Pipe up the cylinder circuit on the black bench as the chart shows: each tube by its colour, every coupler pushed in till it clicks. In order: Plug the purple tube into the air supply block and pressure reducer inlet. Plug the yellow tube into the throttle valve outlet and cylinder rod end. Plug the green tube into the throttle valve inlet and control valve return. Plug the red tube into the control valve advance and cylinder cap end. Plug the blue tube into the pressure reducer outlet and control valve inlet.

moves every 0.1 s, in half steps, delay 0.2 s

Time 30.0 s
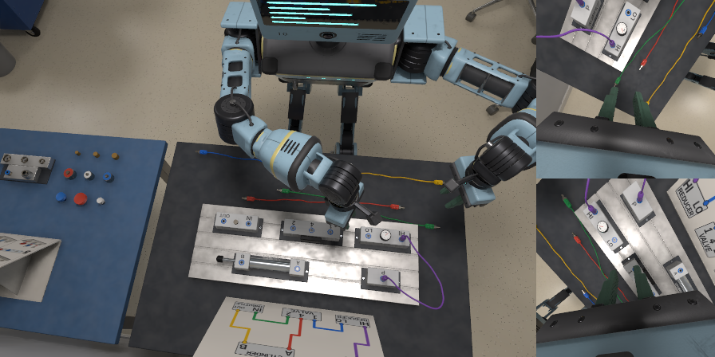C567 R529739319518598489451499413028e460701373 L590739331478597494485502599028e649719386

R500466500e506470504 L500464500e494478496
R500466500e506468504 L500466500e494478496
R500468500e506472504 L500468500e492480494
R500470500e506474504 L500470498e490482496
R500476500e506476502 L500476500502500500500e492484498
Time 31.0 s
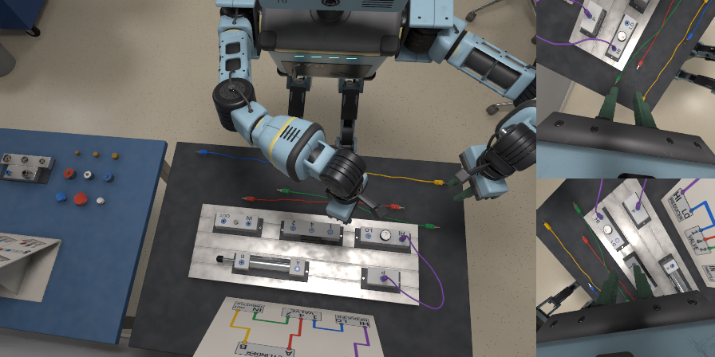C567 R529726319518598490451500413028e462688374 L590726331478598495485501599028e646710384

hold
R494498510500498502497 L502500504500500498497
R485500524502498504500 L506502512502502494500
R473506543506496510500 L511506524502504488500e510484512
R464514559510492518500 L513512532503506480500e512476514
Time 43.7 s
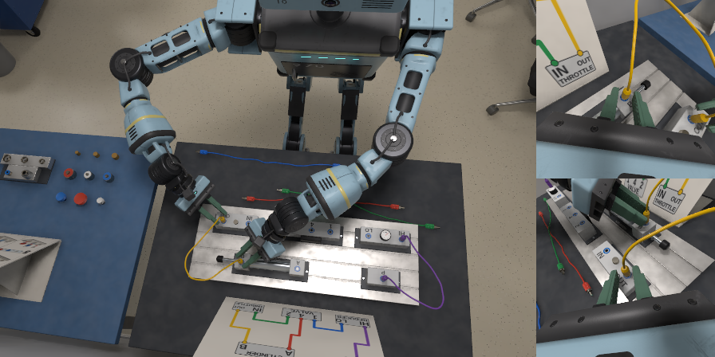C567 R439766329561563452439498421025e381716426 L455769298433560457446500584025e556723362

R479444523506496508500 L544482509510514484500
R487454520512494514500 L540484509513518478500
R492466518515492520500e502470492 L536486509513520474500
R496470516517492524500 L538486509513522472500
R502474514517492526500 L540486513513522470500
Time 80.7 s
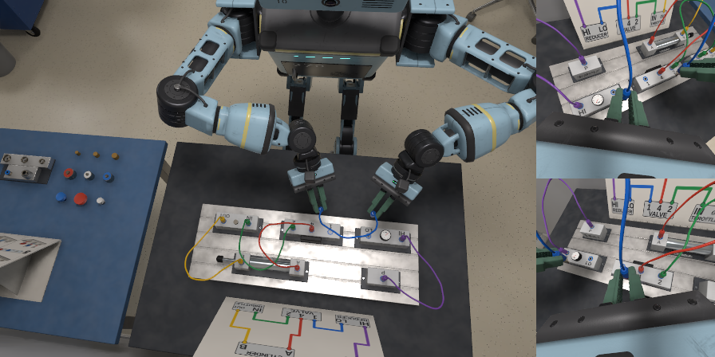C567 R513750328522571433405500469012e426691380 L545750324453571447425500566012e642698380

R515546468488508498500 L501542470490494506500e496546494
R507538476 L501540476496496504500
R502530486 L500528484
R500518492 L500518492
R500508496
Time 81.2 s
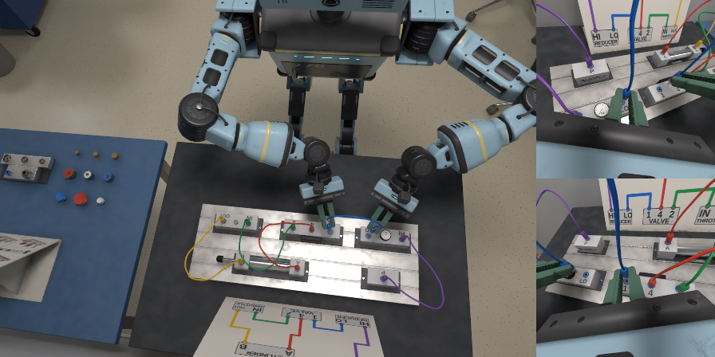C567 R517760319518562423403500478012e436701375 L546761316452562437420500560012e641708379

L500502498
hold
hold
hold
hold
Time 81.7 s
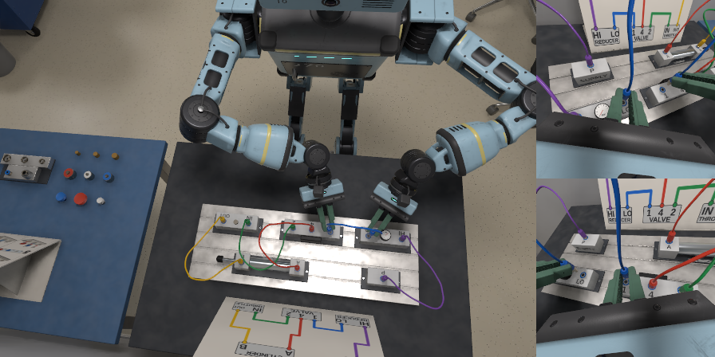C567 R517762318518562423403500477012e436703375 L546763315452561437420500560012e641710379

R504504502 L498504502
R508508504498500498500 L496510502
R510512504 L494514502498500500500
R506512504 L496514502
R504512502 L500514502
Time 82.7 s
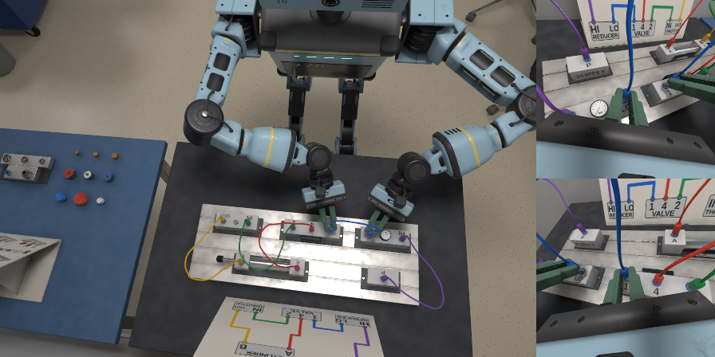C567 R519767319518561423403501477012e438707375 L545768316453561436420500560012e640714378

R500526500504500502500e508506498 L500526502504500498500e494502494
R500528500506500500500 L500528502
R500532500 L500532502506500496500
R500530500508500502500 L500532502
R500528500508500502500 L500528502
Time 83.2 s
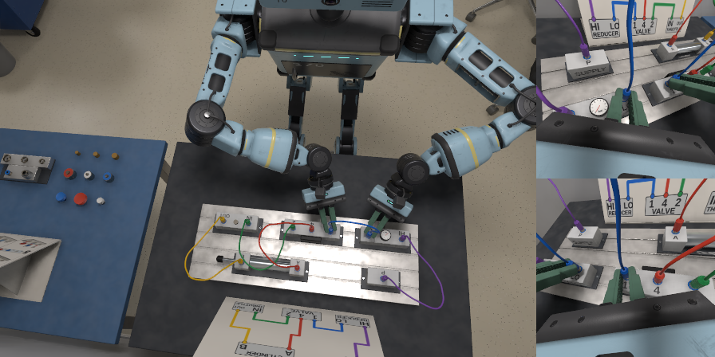C567 R519769319518560422403500478012e438709374 L545770316453560436420501560012e640715378

hold
hold
R500514500504500500500 L500514502504502498500
R500502500500502500516 L500502500500500500516
R500500500 L500500500
hold
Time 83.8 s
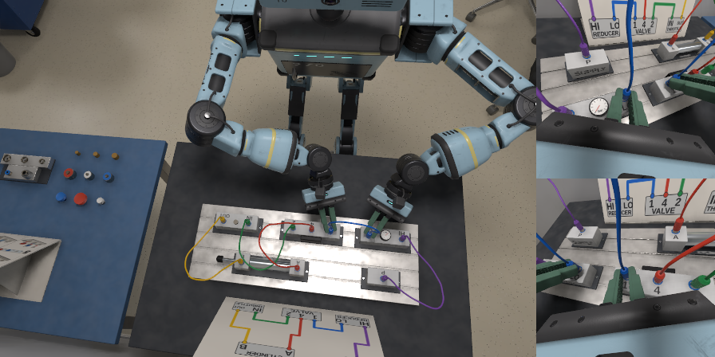C567 R519769319518560422402500478012e438709374 L545770316452560436420501560012e640716378

hold
hold
L500500500
hold
hold
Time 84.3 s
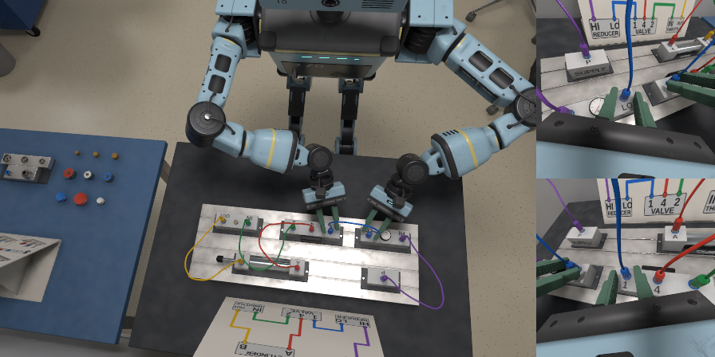C567 R519769319517560422402500479028e439709374 L545770316453560435420501560028e640716378

R496490510 L506492510
R495480522 L515480520
R493466536e484474504 L523466529
R491456544e480464507 L525456537
R489446548e478460509 L529446539
R489440548500500500500e480460509 L531440541
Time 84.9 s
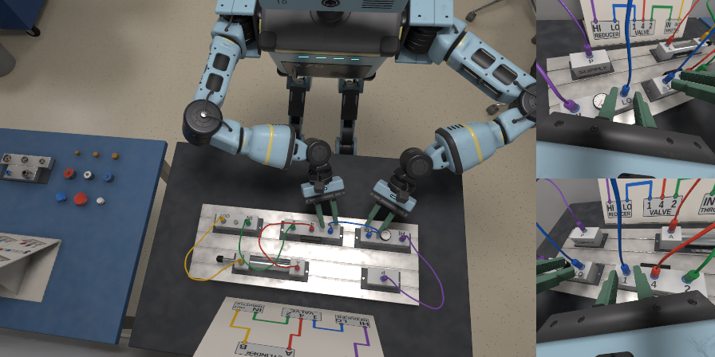C567 R518765323517560422402500479028e436707375 L548766319453560436420501560028e644714381

R491442544e484462508 L527442537
R491446536e488464508 L523448531
R495454526e490466508 L517454520e517474526
R494468518e492476506 L510466514e510478518
R498474508 L504474508
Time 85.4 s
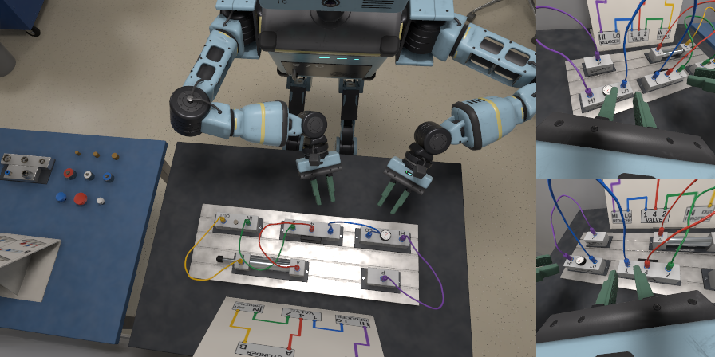C567 R515750336517560422402500478028e431696377 L555751330453560435420501560028e652707392

R498490506 L504490506
R500494502
R500498500
hold
hold
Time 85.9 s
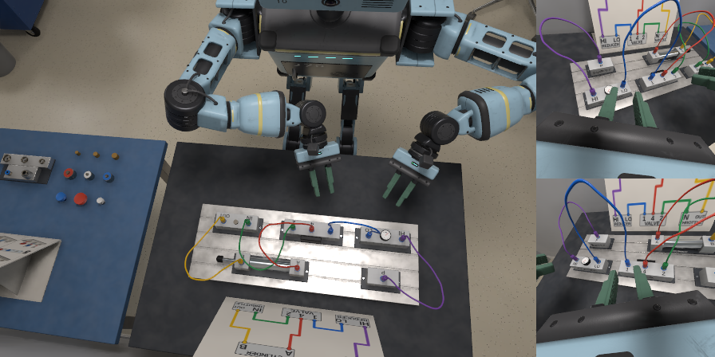C567 R514744339517560422402500478028e430692378 L557745332453560436420501560028e654704395

hold
hold
hold
hold
hold
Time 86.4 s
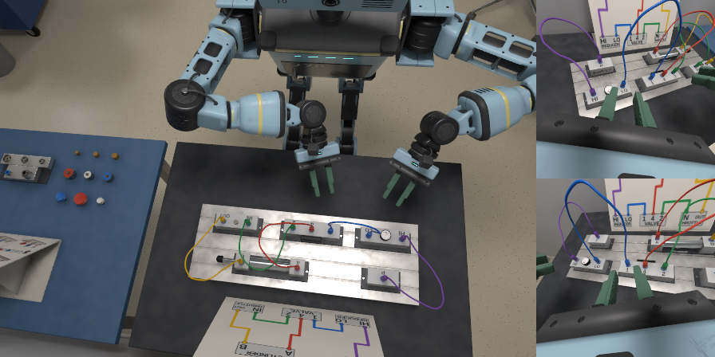C567 R514744338517560422402500478028e430692378 L557745332453560436420501560028e654704395

hold
hold
hold
hold
hold
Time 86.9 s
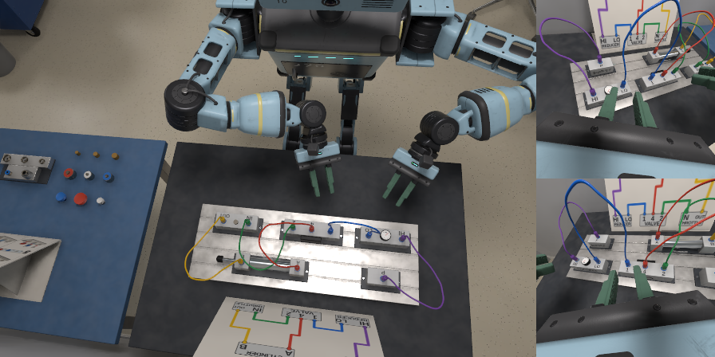C567 R514744338517560422402500478028e430692378 L557745332453560436420501560028e654704395

done
